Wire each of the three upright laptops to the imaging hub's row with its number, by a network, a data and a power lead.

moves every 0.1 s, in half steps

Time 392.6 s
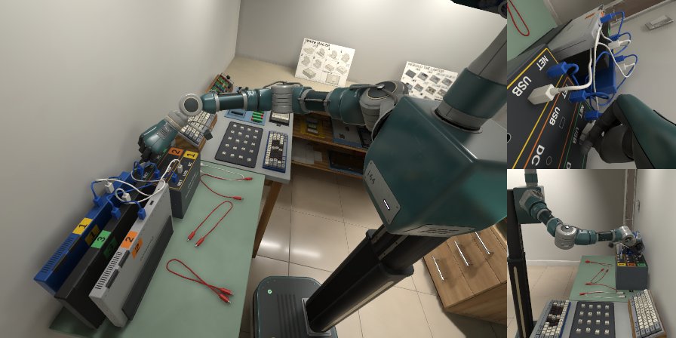C542 R436634393448586503473487404000t510559615i521530614m506547563r490543556l478541551e542588440

hold
Rt505476509i496522512m500497511r500497510l501498509
Rt504479509i495521512
Rt504480508i497519510
Rt505486505l500500502
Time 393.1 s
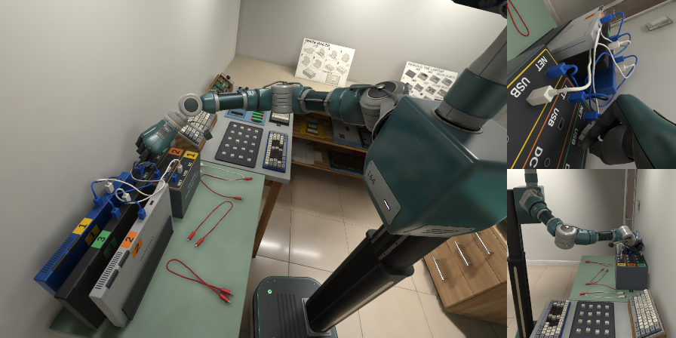C542 R436634393448586503474487404000t509550619i519538620m506544574r490540566l479539559e542588440

Rt505487504
Rt506491504
Rt506495503
Rt506496503
Rt507498503i498508503
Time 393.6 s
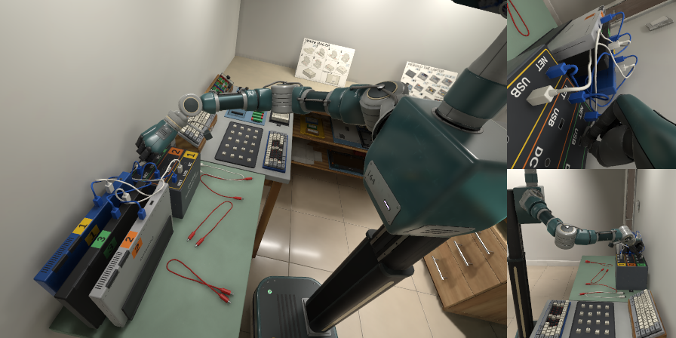C542 R436634393448586503474487404000t508546621i519543623m506544574r490540566l479539560e542588440

Rt507499501i499502501
Rm500500498r500500498l500500499
Rt506493502i499507502m500500499r500500499
Rt507503499i501498499m500500497r500500497l501500497
Rt508512495i503490495m500500497r500500497l501501497
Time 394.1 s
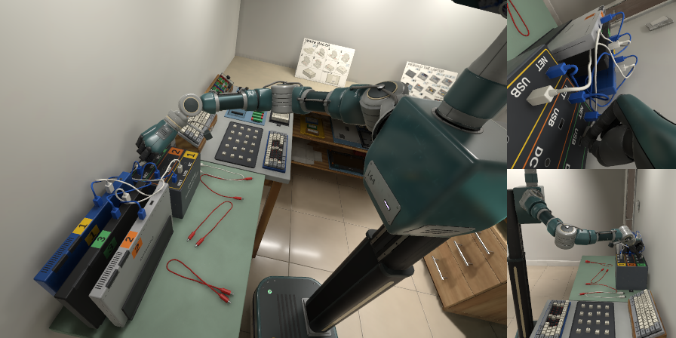C542 R436634393448586503474487404000t508546621i519542622m506544573r490540564l478539558e542588440

Rt507507497i502495498r500500498
R504492498t506500500i501503501m500499500l501500500
R508486499t505488503i500517505m500500502r500500502l500500502
R510482501t503479504i498524505m500500504
R514480501502498500500t503480503i499524504r500500502l500500502
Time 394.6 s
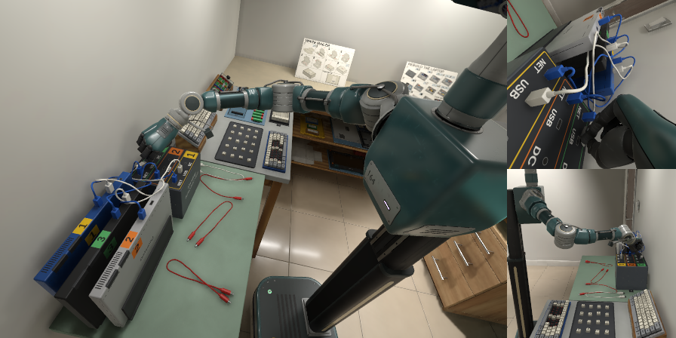C542 R437632393448586503474487404000t510540622i520552625m506544572r490540564l479540558e543587441

R522470504508494499500t503487502i499515502r500500502
R533460509514488501500i498505500
R539454511516484501500l500499501
R539458511516486501500t501500500i498500499
R525474506510492501500
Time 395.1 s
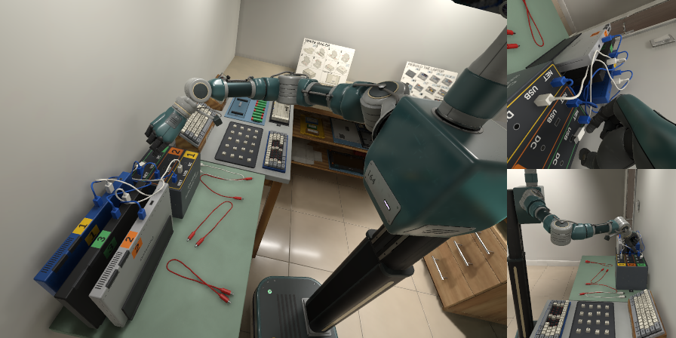C542 R444623396447585508483498401013t513527624i517566626m506544574r490540566l479539560e547581446

R510490499504496500500
Rt501500501i498500500
hold
R500500498500498502500i499500500
R494504498500486506500
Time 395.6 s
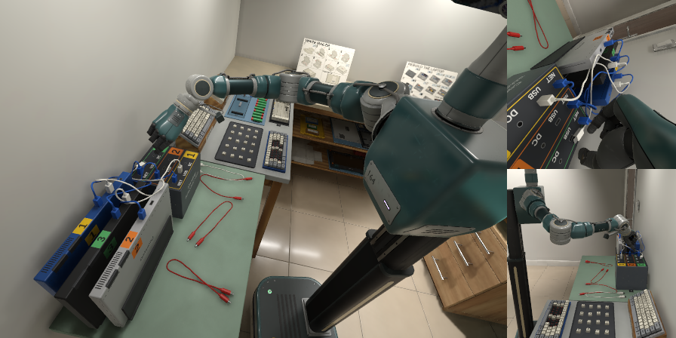C542 R445622397447584508485500401013t515527625i515566626m506544574r490540566l479539560e547580447

R486512497501474510500
R480516496501468512500
R477516494503466514500
R479516492503466514500
R481514491501466512500e469512470
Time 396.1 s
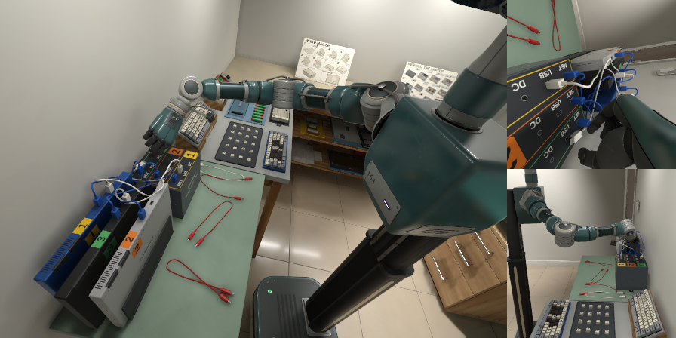C542 R439625395438578493513501401013t515527625i515566626m506544574r490540566l479539560e542585441

R483514491501466512500
R485512491503468514500
R487514491503468514500
R489512493503466514500
R489512493501466512500
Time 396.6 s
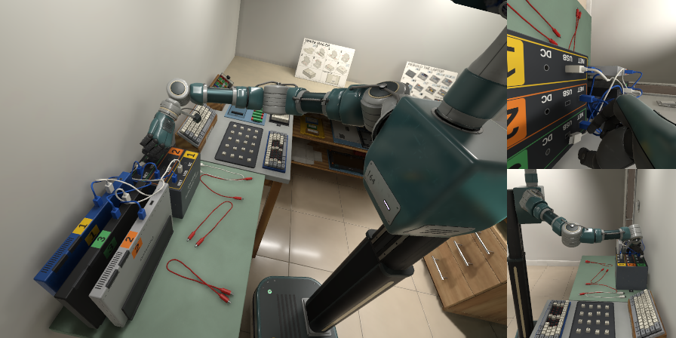C542 R435629393435571475542506409013t515527625i515566626m506544574r490540566l479539560e534588433

R491510493501468512500
R496508494503480508500
R500504494
hold
hold
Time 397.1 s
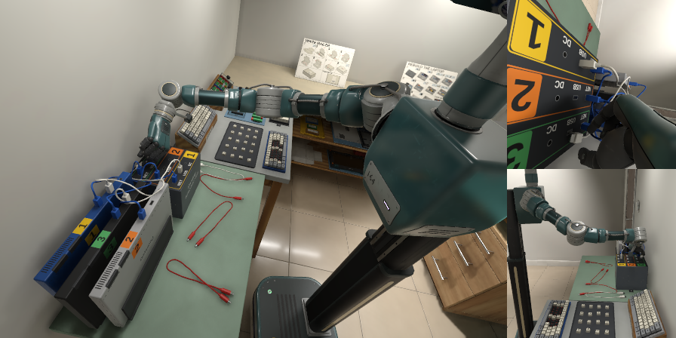C542 R433631391435568465555509417013t515527625i515566626m506544574r490540566l479539560e530588427

R502500500500500500500
hold
hold
R502506494
R500516494
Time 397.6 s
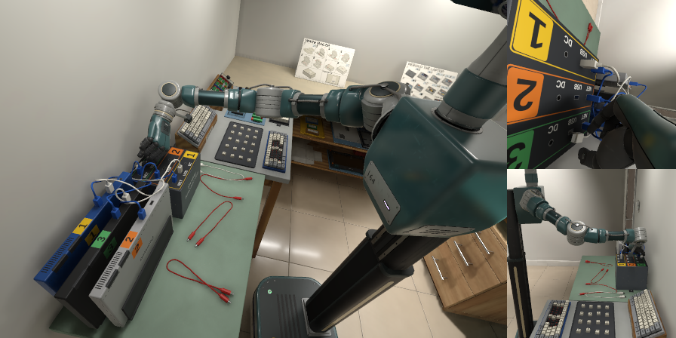C542 R433632391435568465555509417013t515527625i515566626m506544574r490540566l479539560e529588427

R498520494
R498514494
R500508494
R500504498
R502502498
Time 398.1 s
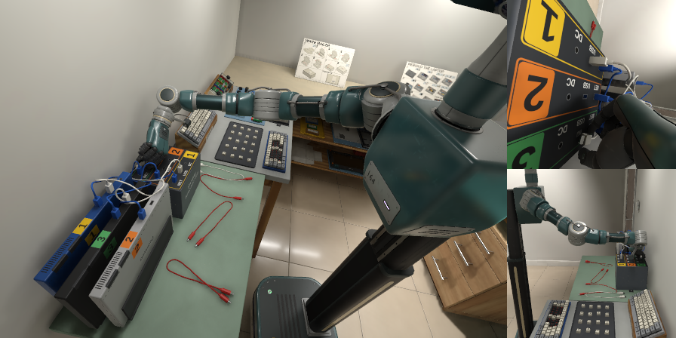C542 R432636391435568465555509417013t515527625i515566626m506544574r490540566l479539560e528589424

hold
hold
Rt500506500i500495500
hold
Rt501506500i501494500
Rt500502499i500497499
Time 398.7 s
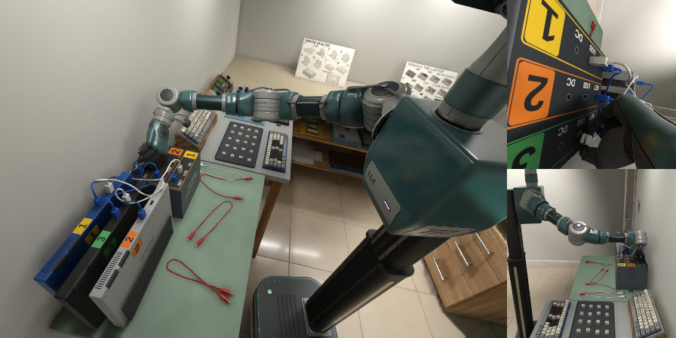C542 R432636390435568465555509417006t515532625i515563626m506544574r490540566l479539560e528589424

Rt501505498i501493498m500500499l500500499
Rt501509497i502490497m500500497r500500497l501501498
Rt501511496i502488496l501500497
Rt501510497m500500497r500500497l501501497
Rm500500497r500500497
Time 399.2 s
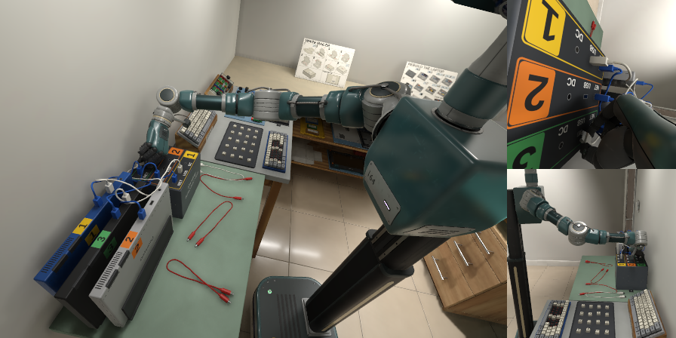C542 R432636390435568465555509417003t515535624i515561625m506544571r490540563l479540556e528589424

Rt500506499i501493498m500500497r500500497l501500498
Rt500505499i501494498m500500497r500500497l500500498
Rt500503499i501496499m500500497l500500498
Rm500500497r500501498
R506498500500508498500t500503499m500500499r500502499l500501499
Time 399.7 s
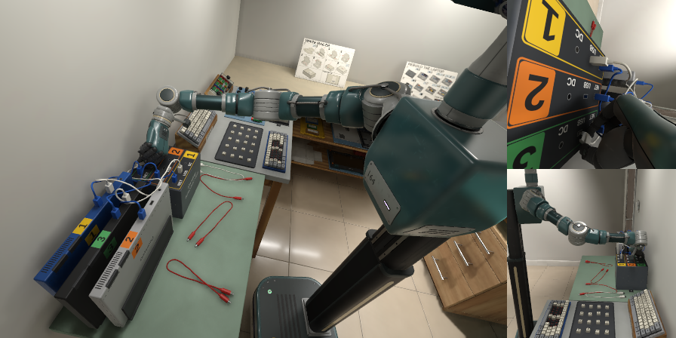C542 R432636390435568465554509416004t515534624i516561625m507544566r490540559l479540554e528589424

R514498501502522496500t500504499l500501500
R520496502503532492500t500503499i500496499m500500501r500501501e542504545
R522496504503536490500t500504499e540496545
R520494504503536488500i501495499
R518494503501534488500t500503499i501496499
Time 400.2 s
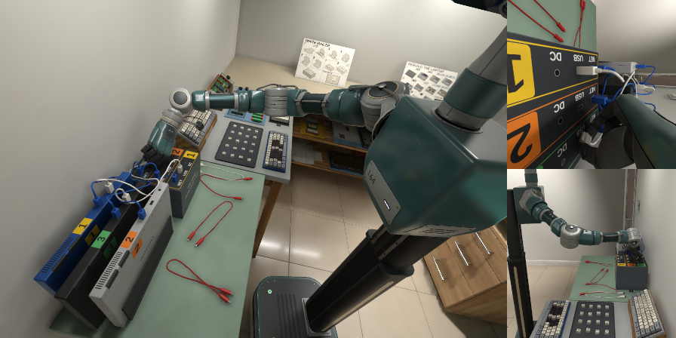C542 R436635393435574486528507404004t515534624i516561625m507544567r490542560l479541554e537589434

R518494501499534486500l500500501
R518496501497534484500i500496499m500500501
R518494503497532482500
R516496503495532482500
R514496501495530482500
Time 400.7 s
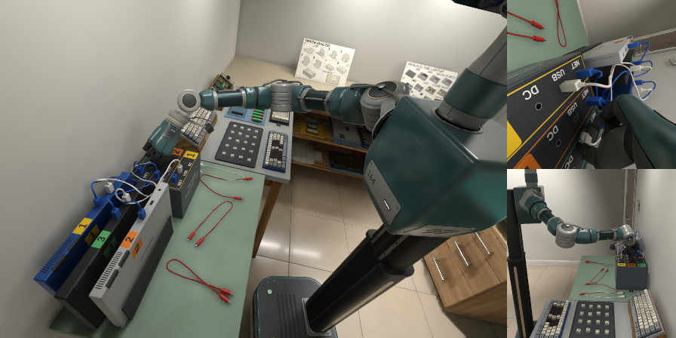C542 R440635394445583502500502400004t515533624i515561625m507544568r490542560l478541555e542587440

R510496501497524484500
R508496499497520488500
R508498499497518488500
R508498499497518488500
R508496501497516490500
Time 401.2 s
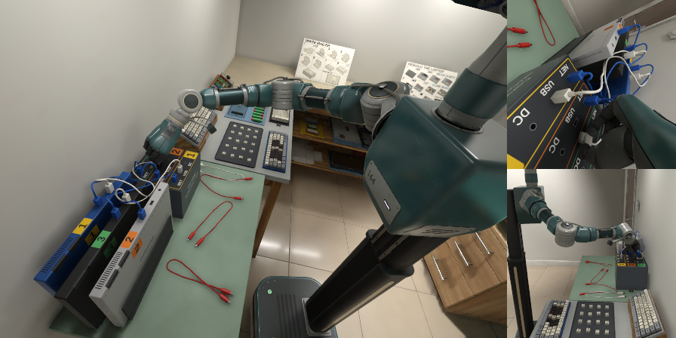C542 R442635395456589508482500402004t515533624i515561625m507544568r490542560l478541555e542585441

R508496499497516490500
R508498499497516488500
R508498499497520486500
R510498501495526482500
R512496501492528479500
